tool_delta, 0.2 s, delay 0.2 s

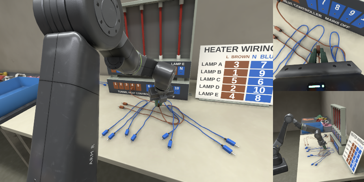R 82 384 590, -7 90 42, 99 0 16, 12. Base. Camera 430, -4 45 89, 100 9 0

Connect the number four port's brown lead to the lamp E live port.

R540526425487500528488 B500500500
